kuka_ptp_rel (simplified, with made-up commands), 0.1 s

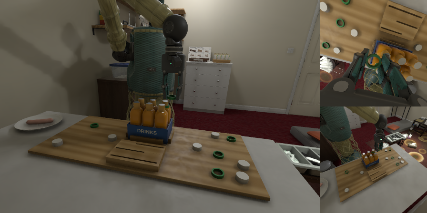R joints 131 5 41 92 -39 -56 68, 757 70 217, 0 1 -100, -29 -96 -1, 34. Torso joints 558. Camera 1374 -22 373, -95 7 -32, 7 100 3

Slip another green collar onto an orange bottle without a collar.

PTP_REL {A1 0.01, A2 0.72, A3 -0.48, A4 0.72, A5 -0.47, A6 0.48, A7 -0.21}
GRIP(0.2)
